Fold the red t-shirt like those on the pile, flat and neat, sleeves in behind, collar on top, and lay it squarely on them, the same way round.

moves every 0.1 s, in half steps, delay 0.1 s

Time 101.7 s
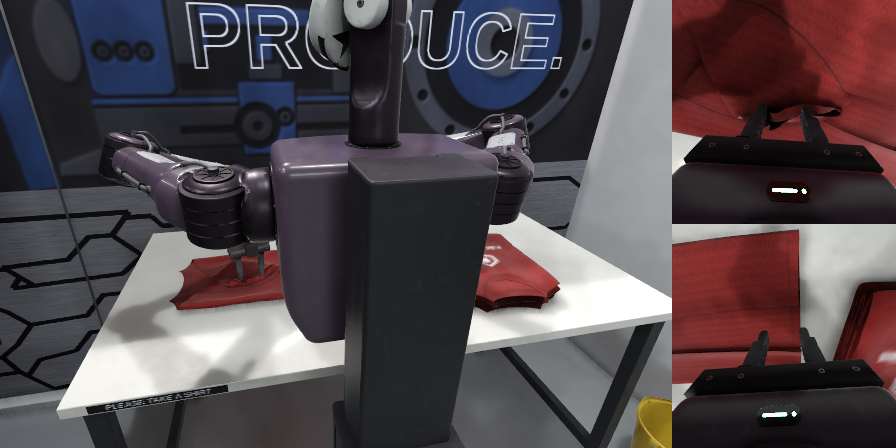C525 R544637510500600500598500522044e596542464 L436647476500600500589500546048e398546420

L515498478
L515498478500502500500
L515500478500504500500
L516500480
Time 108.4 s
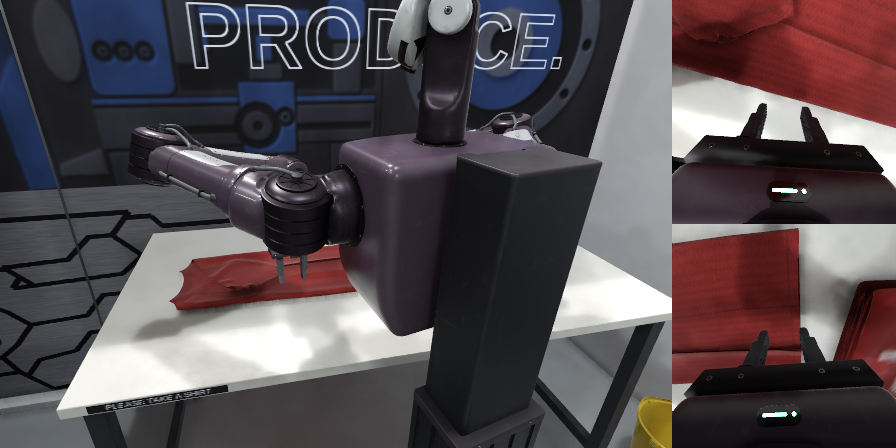C525 R544637510500600500598500521044e610544485 L469635456500600500591500540048e419541407

R499500485500506500500 B501483516
R499500485500506500500 B500483516
R498498483500506500500 B500483516
R498498480500506500500 B501483515
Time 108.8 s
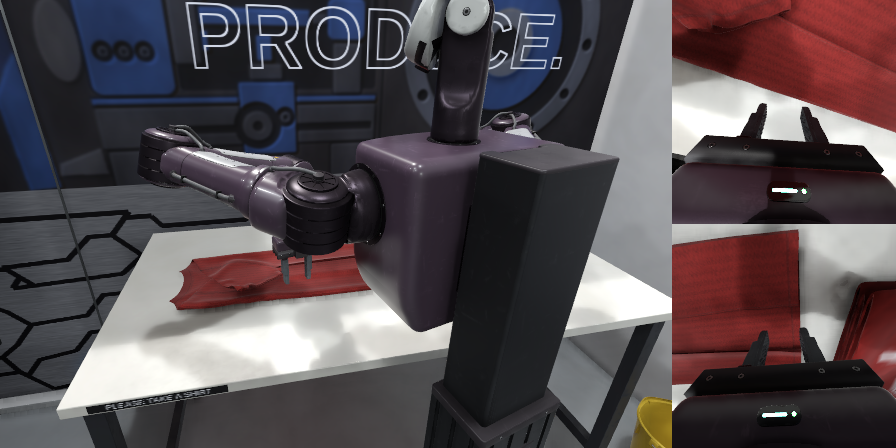C525 R544637510500600500598500522044e612545492 L472635455500600500589500545048e425541405

R498498483500506500500 B501483515
R499500485500506500500 B500483516
R499500485500506500500 B500483516
R498498483500506500500 B500483515
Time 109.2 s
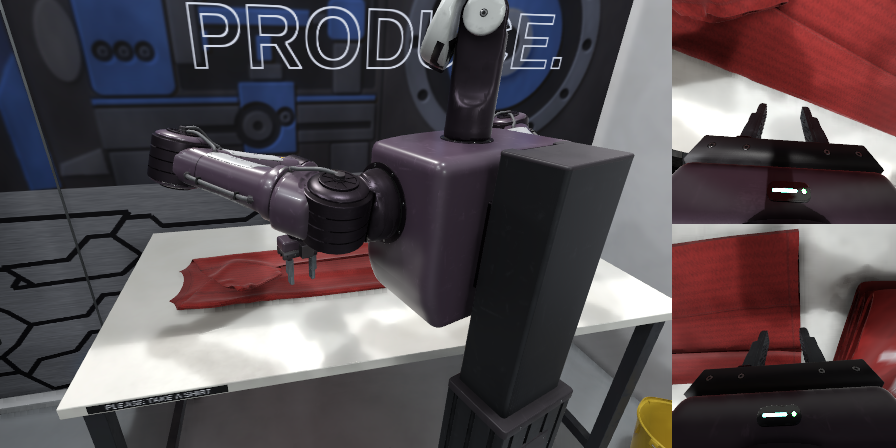C525 R544637510500600500598500522044e613545498 L475635455500600500587500549048e431541402

R498498483500506500500 B500483515
R499498485500506500500 B500483515
R499498485500506500500 B501484515
R499498485500506500500e494494501 B501484515
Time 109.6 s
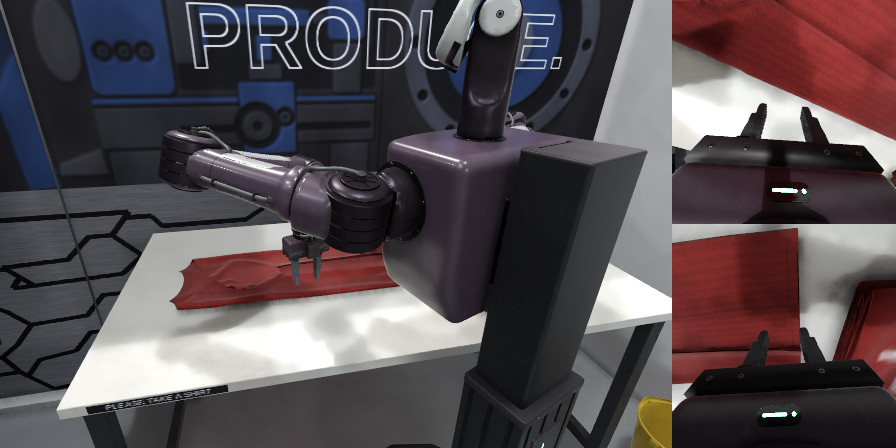C525 R544637510500600500598500521044e614545504 L479635455500600500585500553048e436541400

R497500486500506500500 B500484515
R497498486500506500500 B500484514
R500498484500506500500 B500485513
R501498486500506500500 B501486513
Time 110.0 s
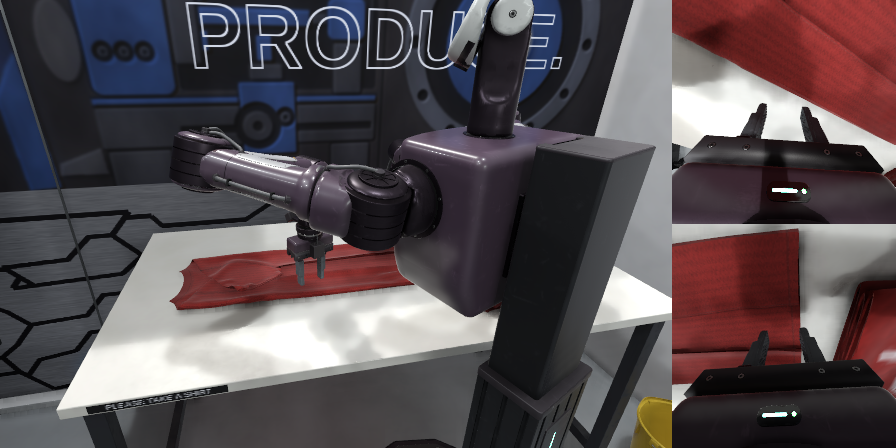C525 R544637510500600500598500521044e614545511 L481635455500600500582500557048e442541398

R500500487500506500500 B501486513
R497500486500504500500 B500486513
R498498488500504500500 B500487512
R501496488500504500500 B500487512
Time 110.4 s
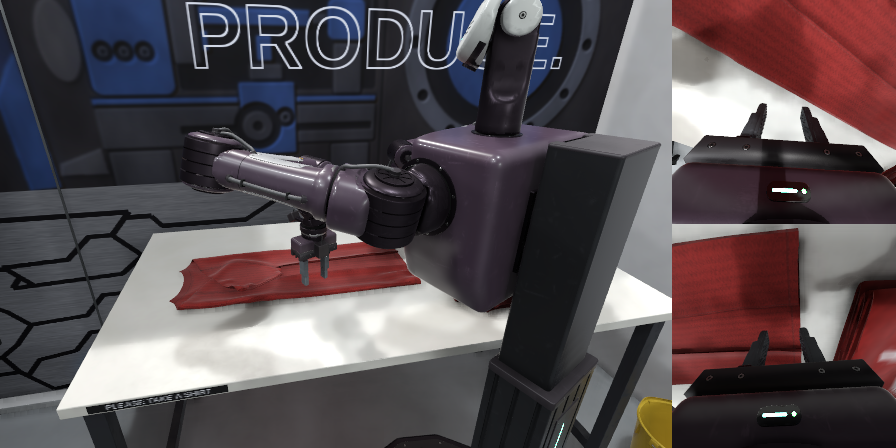C525 R544637510500600500598500521044e614545516 L484635455500600500580500560048e447541397

R501498488500504500500 B500488511
R501500488500504500500 B500488511
R499500489500506500500 B500489510
R499498489 B500490509
